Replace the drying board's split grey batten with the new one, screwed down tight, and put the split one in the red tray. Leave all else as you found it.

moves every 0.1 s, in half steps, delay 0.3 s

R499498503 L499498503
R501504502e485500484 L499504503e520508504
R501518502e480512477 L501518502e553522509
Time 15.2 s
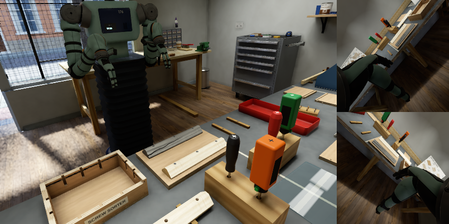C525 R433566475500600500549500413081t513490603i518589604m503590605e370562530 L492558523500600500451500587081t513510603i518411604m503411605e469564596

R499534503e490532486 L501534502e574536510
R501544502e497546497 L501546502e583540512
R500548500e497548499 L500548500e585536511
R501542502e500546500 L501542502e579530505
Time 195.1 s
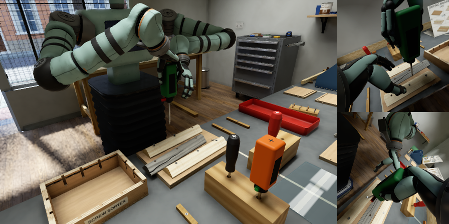C525 R499547408494600506575501566036t522516604i516564605m503564605e420532386 L509565424464589473440500580058t513496605i518425606m503425606e569526500

R501502504500520500500 L582544514514500479500
R499504504500526500500e491516505 L582544514514500479500
R500504506499532498500 L582544514516500478500
R502504506499534498500 L578542514514500479500e502492508
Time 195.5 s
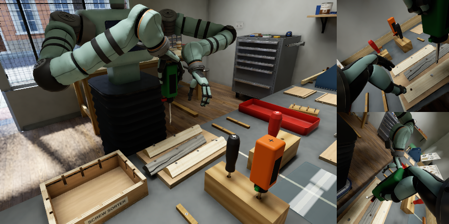C525 R500547408494600507580501560036t522516604i516564605m503564605e419532386 L527575427477596484440500580058t513496605i518425606m503425606e572523508

R501506504500534500500t498524493 L567536513511500482500
R501506504500534500500 L555528510510500486500
R502506506500534500500 L540520507509500489500
R502504506500532500500 L525512505506500492500
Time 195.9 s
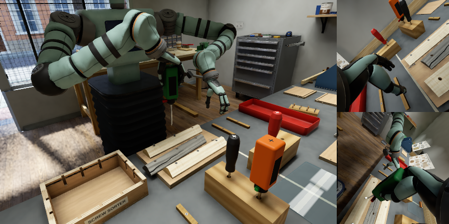C525 R501550409496600508593501536036t522516604i516564605m503564605e415536387 L547586430494600496441500580058t513496605i518425606m503425606e573521513

R502502506499528498500 L512504505
R499502504499522498500
R499500504500516500500
R499498503500510500500
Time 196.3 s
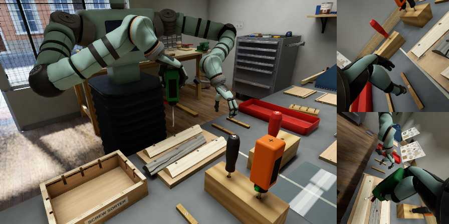C525 R502552410499600509599500512036t522516604i516564605m503564605e414537387 L554590431499600500441499580058t513496605i518425606m503425606e573521513

hold
R499496503500502500500
L498496501
hold
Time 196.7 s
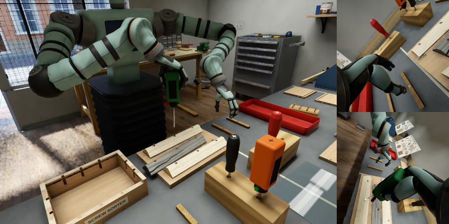C525 R502553410499600509600500504036t522516604i516564605m503564605e413537387 L554590432499600500441499580058t513496605i518425606m503425606e573521513

hold
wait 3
R496508501
R494522502
R494526502e494528514
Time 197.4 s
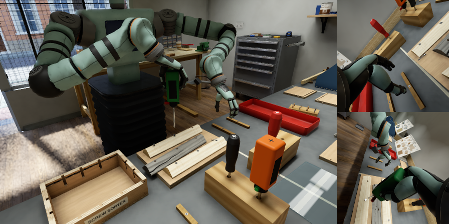C525 R502553410499600509600500503036t522516604i516564605m503564605e414537387 L554590431499600500441499580058t513496605i518425606m503425606e573521513

R496520501e498526513
R499510503e497512505
R499500503
hold
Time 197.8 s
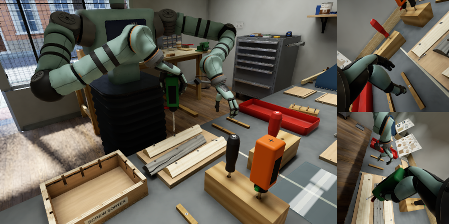C525 R502558410499600509600500503036t522516604i516564605m503564605e412540389 L554590431499600500441499580058t513496605i518425606m503425606e573521513

hold
R498500501
R498504501
R498508501
R496510501
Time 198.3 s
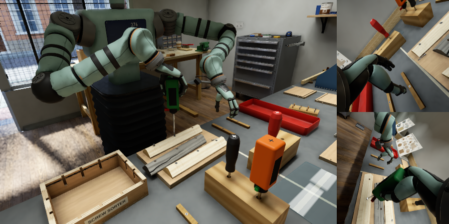C525 R502559410499600509600500503036t522516604i516564605m503564605e412542390 L554590431499600500441499580058t513496605i518425606m503425606e573521513

R497510503
R498514501
hold
Rt494524493i501482496
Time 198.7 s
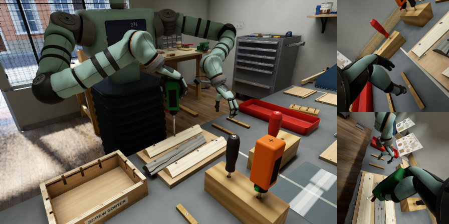C525 R502561410500600509600500503036t522516604i516564605m503564605e412543390 L554590432499600500441499580058t513496605i518425606m503425606e573521513

R498510501
hold
R496510501498500501500
Rt498525493
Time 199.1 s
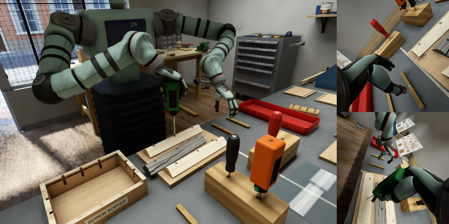C525 R502561410500600509600500503036t521516604i516564605m503564605e412544390 L554590432499600500441499580058t513496605i518425606m503425606e573521513

R498512501
R497514499
R497516499
Rt497525493
